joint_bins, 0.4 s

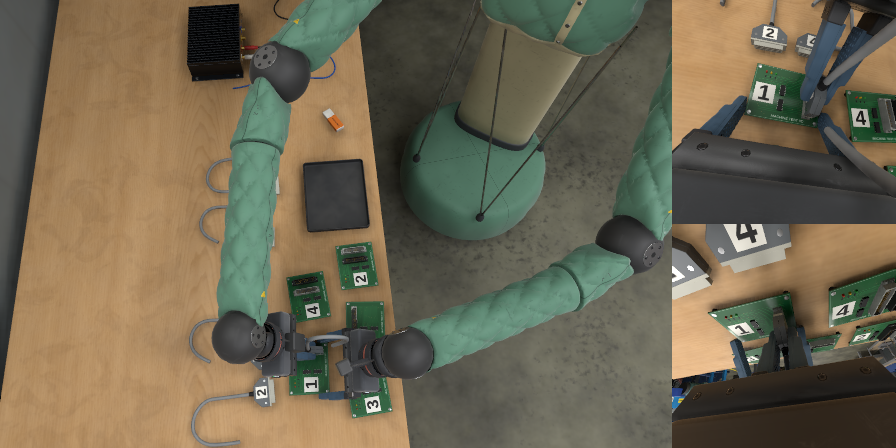R joints 69 20 -69 50 -83 89 84, 976 -118 40, -26 43 -86, -86 -52 0, 12. L joints 51 14 -50 70 -119 57 -24, 986 -75 17, 36 -60 -71, -86 -52 0, 99. Torso joints 711. Camera 1081 9 1099, -32 -18 -93, -48 88 -1

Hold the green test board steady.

130 130 129 131 130 131 129 0 128 128 128 129 128 128 128 197 128
